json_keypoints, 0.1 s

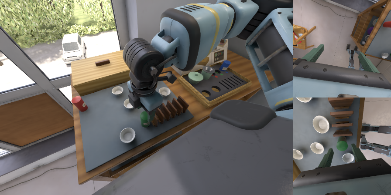R 374 -134 108, 0 0 -100, -99 -12 0, 58. L 445 380 293, 0 0 -100, 0 -100 0, 110. Base. Head -30 51. Camera 195 -38 441, 55 -32 -77, -50 -87 0
{"right": {"points": [374.5, -133.6, 228.4, 413.0, -129.5, 108.4, 336.0, -138.6, 108.5]}, "left": {"points": [444.6, 380.6, 412.9, 444.6, 315.5, 292.9, 444.6, 445.5, 292.8]}, "base": [0.0, 0.0, 0.000], "head": [-0.523, 0.887]}

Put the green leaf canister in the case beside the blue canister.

{"right": {"points": [374.6, -136.0, 209.4, 412.5, -130.5, 89.3, 335.6, -139.6, 89.6]}, "left": {"points": [444.8, 380.5, 412.7, 444.8, 315.4, 292.8, 444.9, 445.4, 292.7]}, "base": [0.0, -0.2, 0.000]}
